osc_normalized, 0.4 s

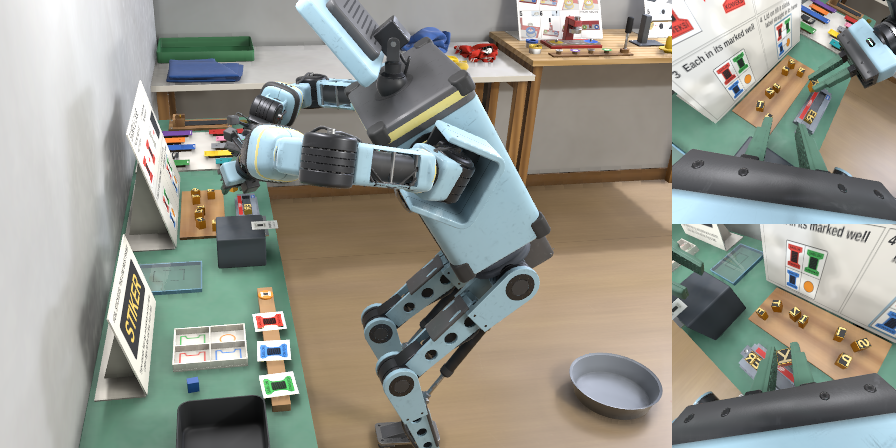R 509 -158 887, 47 52 -71, 74 -67 0, 19. L 509 -1 940, 29 -67 -68, -92 -40 0, 33. Base. Camera 529 1625 1672, -14 -88 -46, -99 15 2

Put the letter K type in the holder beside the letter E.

[-0.113, 0.046, -0.011, -0.002, 0.000, 0.444, 1.00, 0.000, 0.000, 0.000, 0.000, 0.000, 0.000, 0.40, 0.000, 0.000, 0.000]
